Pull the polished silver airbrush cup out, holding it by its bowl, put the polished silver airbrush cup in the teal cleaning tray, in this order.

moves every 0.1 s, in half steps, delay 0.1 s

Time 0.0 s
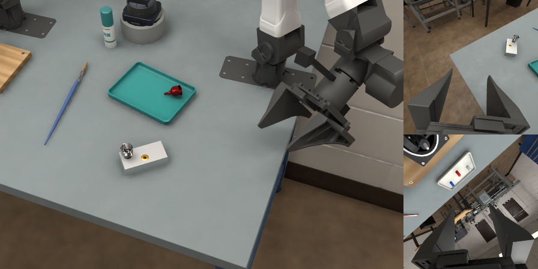C552 R375673436490559420573450454075 L534676387441560446453529583075

hold
L496500500497506497500
L486502503493514491497
L471502504484528481500
L455504506476542472497
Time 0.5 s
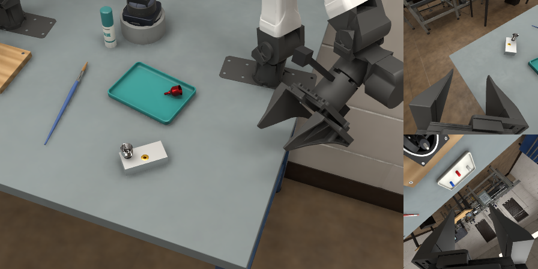C552 R375673436490559420573450454075 L532676388439560448460534585072

L443504508469552463500
L436504510464558459500
L434504509462562458500
L434504509463564456495
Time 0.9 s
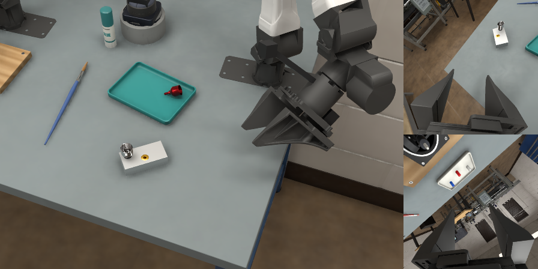C552 R375673436490559420573450454075 L523677389438564455493552585069

L436506510463564456500
L436504512463564456500
L436504510463564456500
L434504509463564456495
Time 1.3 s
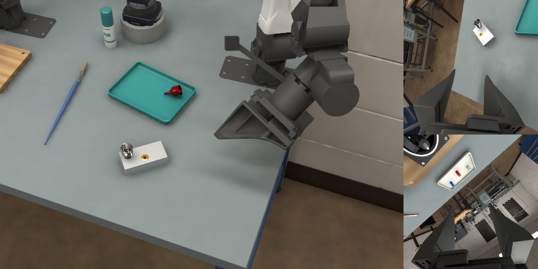C552 R375673436490559420573450454075 L512678391440572465538565566064

L434504509461564457500
L434506509462564458500
L434508509462564458500
L433508507463564456496
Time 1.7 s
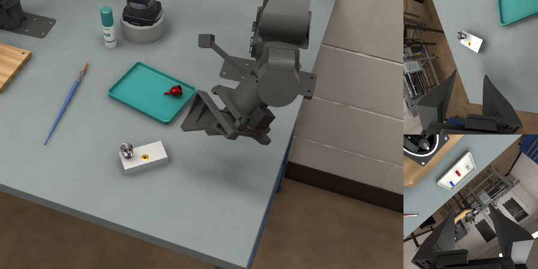C552 R375673436490559420573450454075 L500679393447579470573561531059

L433510507463564456500
L433510507462564458500
L433512509462566458500
L433514509462566458496
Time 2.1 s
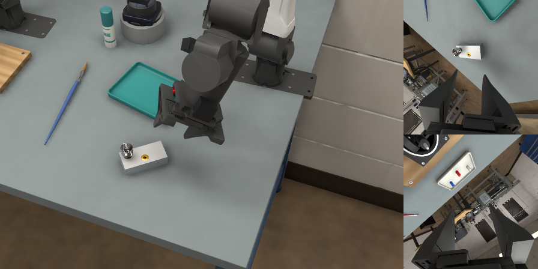C552 R375673436490559420573450454075 L489681395456585471590542488055

L435514507462564458500
L438512506466560459500
L447510505470552465500
L457508505478540473500
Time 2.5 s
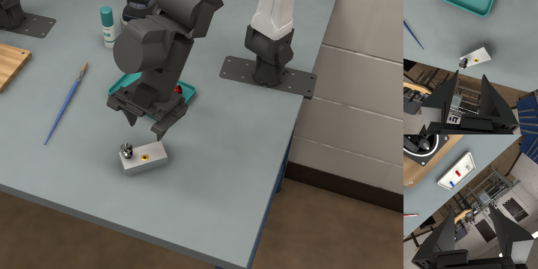C552 R375673436490559420573450454075 L478683396466588467585513449051

L473506505486526482500
hold
hold
hold
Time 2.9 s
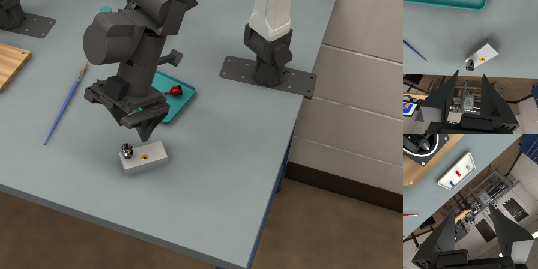C552 R375673436490559420573450454075 L474684397470588464577500436051

L492516493496504499493
L488530487494506500490
L485542484494506500500
L487544484
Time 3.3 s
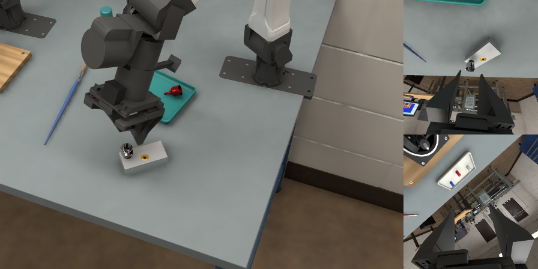C552 R375673436490559420573450454075 L472687395469588463576499435041

L487542484
L488536487499502497500
L492524493
L499514497
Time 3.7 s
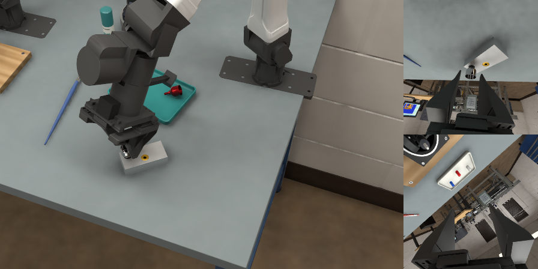C552 R375673436490559420573450454075 L470693393469587462575498434041

hold
L502506501500502500478
hold
hold
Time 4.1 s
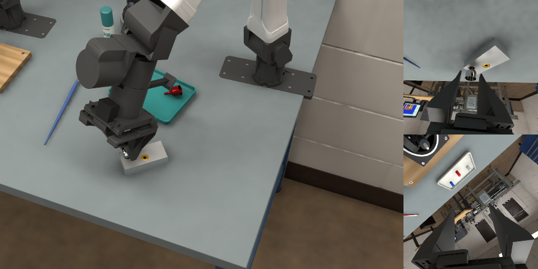C552 R375673436490559420573450454075 L470694392469587462575498434028

hold
L502504501501500498495
hold
hold
L503502499
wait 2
L500494500
L500484500
L503474499
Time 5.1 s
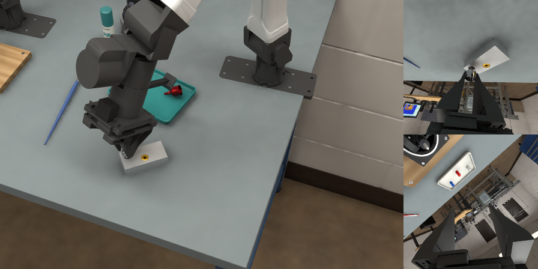C552 R375673436490559420573450454075 L470693393469587463574498433021

L503464499
L500456500
L501454498
L498466499
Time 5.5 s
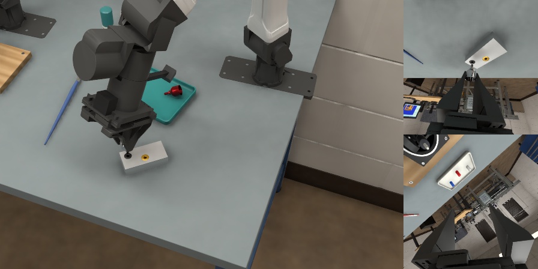C552 R375673436490559420573450454075 L470688392470588463575498433021

L500480500
hold
hold
L498492516497502501508
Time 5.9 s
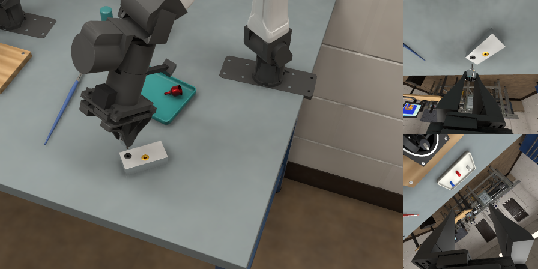C552 R375673436490559420573450454075 L470686393470588463575498433021

L501490537500502500500
L509490567501506498500
L513494595503508497500
L517496613504510495500
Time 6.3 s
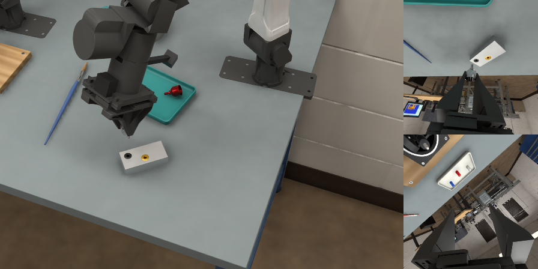C552 R375673436490559420573450454075 L470684400469588464573498432021

L519498620505510493500
L519502620505510493500
L519508619504508495500
L518516616504508495500
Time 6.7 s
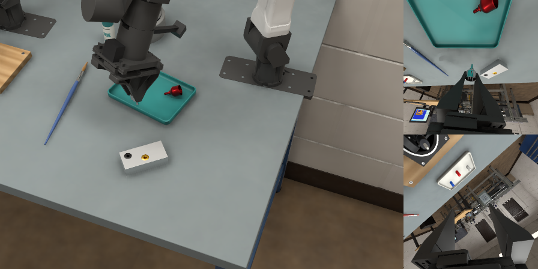C552 R375673436490559420573450454075 L473684420469590469568498427021

L517520607504508495500
L516520587501508496500
L513516563501506496500
L510510536
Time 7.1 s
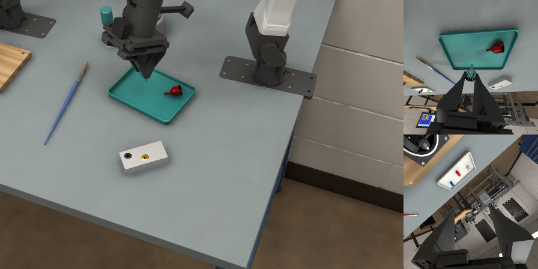C552 R375673436490559420573450454075 L475687438470591472565498424021

L506504517
L504502506
hold
L504504501
L502514501500500500500
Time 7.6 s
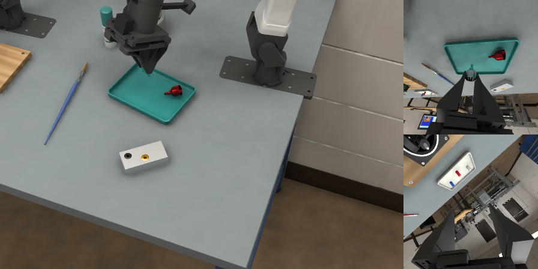C552 R375673436490559420573450454075 L475688441470591473564498423021

L498524499
L492532499501500503500
L487536499
L487534495501502503500
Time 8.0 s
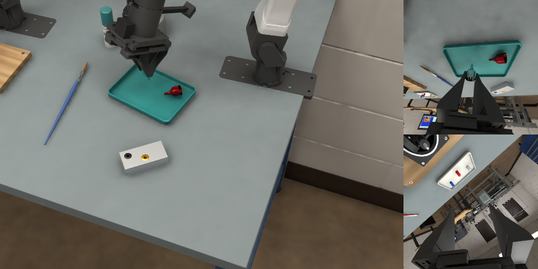C552 R375673436490559420573450454075 L475692441469591473564499423021

L486528491
L486524486
L486522486
L484528485501498498508
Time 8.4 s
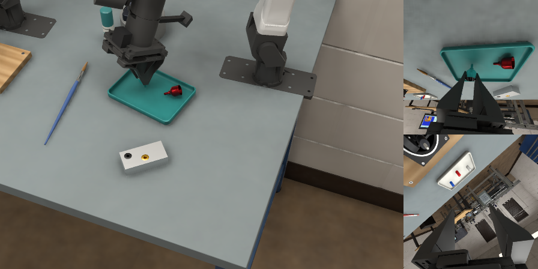C552 R375673436490559420573450454075 L473695440468591474563500423022

L488530487
L500526496502500494500
L508518501
hold
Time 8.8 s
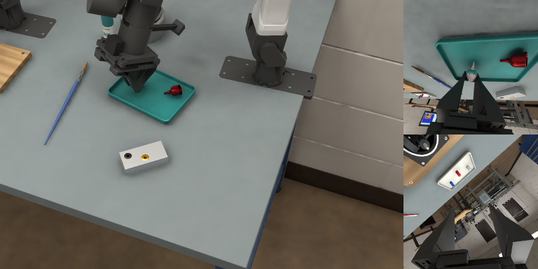C552 R375673436490559420573450454075 L469698437466590473564501423022

hold
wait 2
L513512505502500494511
hold
L512512502
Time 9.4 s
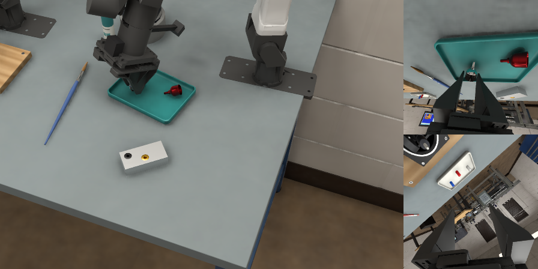C552 R375673436490559420573450454075 L469698437467590473564500423032

hold
L507498505
L505484504
L506466502503500499504
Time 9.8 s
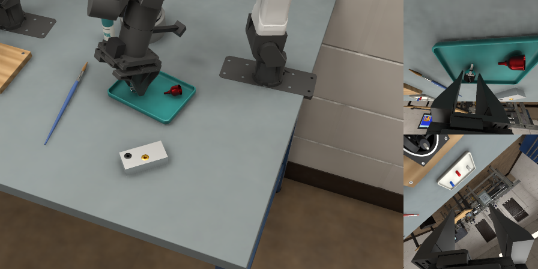C552 R375673436490559420573450454075 L470699437468591473564499423032

L500446504
L500430506501502503517
L502420505
L505424508500500500507
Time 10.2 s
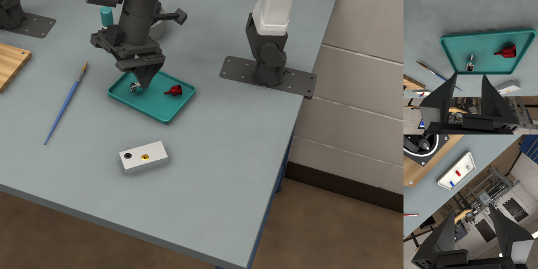C552 R375673436490559420573450454075 L471688438468591474564500423053

L507436509
L506456507
L503476503
hold
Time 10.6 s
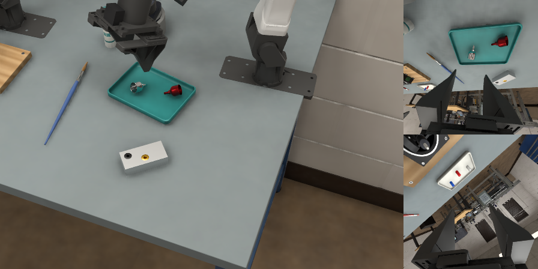C552 R375673436490559420573450454075 L472680439469591474564499423060

hold
hold
hold
hold
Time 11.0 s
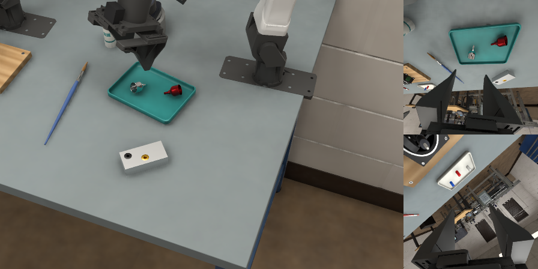C552 R375673436490559420573450454075 L472680439469591474564499423060

hold
hold
hold
hold
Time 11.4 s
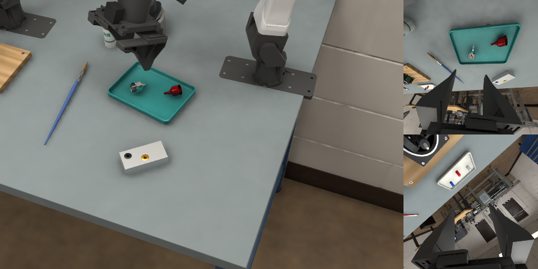C552 R375673436490559420573450454075 L472680439469591474563499423060

done
